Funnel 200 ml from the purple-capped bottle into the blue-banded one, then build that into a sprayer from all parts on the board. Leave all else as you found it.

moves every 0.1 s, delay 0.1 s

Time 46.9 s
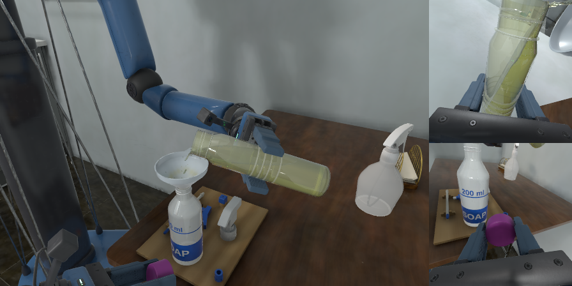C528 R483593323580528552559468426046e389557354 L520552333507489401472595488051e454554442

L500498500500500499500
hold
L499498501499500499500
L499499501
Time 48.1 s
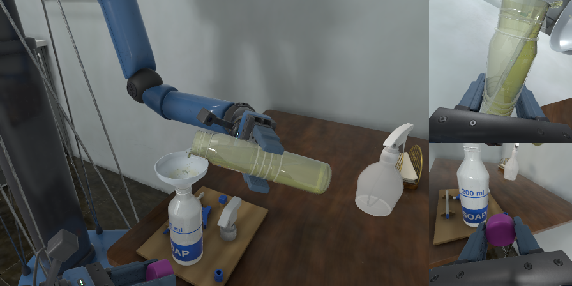C528 R483593323580528552559468426046e389557354 L520552333506488401475596487051e454554441

L499498500500500499500
hold
L500499500499500499500
L500499500
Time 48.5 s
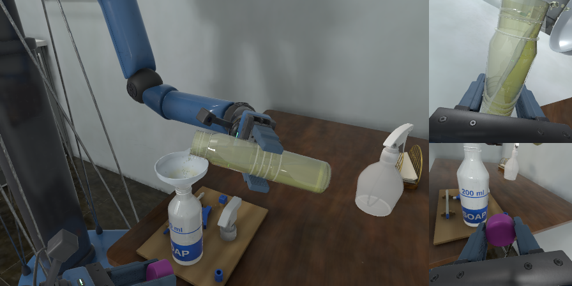C528 R483593323580528552559468426046e389557354 L520551333506488401476596487051e454554442

L500499500500500499500
hold
L499498500500500499500
hold
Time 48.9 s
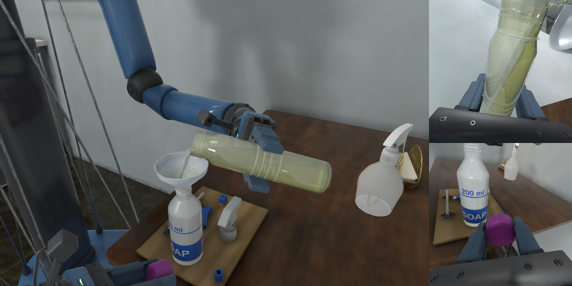C528 R483593323580528552559468426046e389557354 L520551333506488401477596487051e454554441

hold
L500499501500500499500
hold
hold
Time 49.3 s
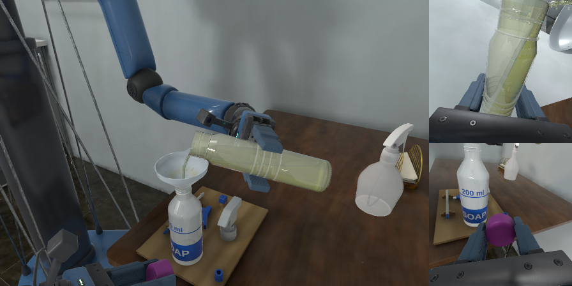C528 R483593323580528552559468426046e389557354 L520551333506488401478597487051e454554441

L499498500500500499500
hold
hold
L500499500499500499500
